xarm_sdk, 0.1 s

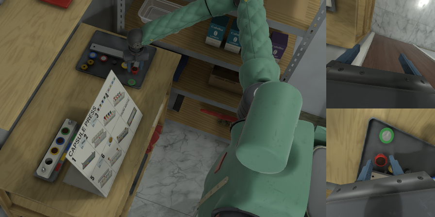R 606 -637 43, 0 0 -100, 85 53 0, 47. L 888 231 208, 0 0 -100, 0 100 0, 110. Base. Camera 287 568 1635, 7 -54 -84, -96 -27 10
right.set_servo_cartesian([605.9, -636.7, 42.7, -179.9, -0.3, 122.1])
right.set_gripper_position(361)
left.set_servo_cartesian([888.0, 230.7, 208.0, 179.8, -0.1, 180.0])
left.set_gripper_position(850)
base.move(0.0, 0.0, 0.0)

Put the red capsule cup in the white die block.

right.set_servo_cartesian([605.6, -636.4, 40.0, -180.0, -0.2, 122.1])
left.set_servo_cartesian([887.6, 230.9, 208.5, 179.9, -0.1, 180.0])
base.move(0.1, 0.0, 0.0)
